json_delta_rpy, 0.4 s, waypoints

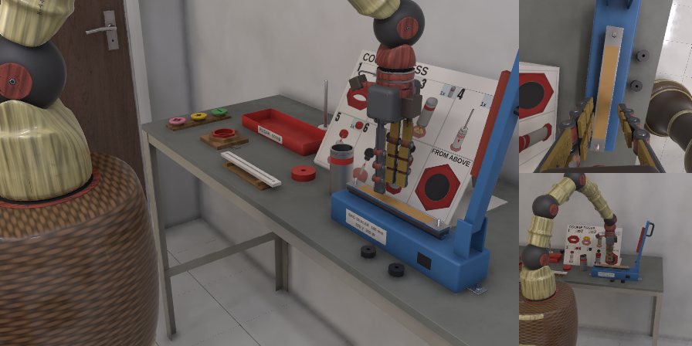R 596 -216 945, 0 0 -100, -97 -25 0, 38. Base. Camera -62 -942 1385, 43 81 -40, 87 -49 -3

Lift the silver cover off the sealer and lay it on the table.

{"arm": {"position": {"x": 2.6, "y": 1.7, "z": -30.1}, "rotation": {"roll": -0.2, "pitch": -0.4, "yaw": -10.6}}, "base": {"forward": 0.1, "left": 0.0, "turn_left": 0.0}}
